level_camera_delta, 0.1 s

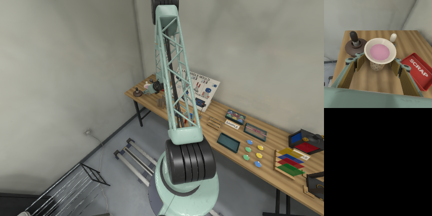R -153 768 932, -46 68 57, 78 0 62, 90. Camera 1586, 0 75 66, 100 0 0

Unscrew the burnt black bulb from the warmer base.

R500500500500500500514
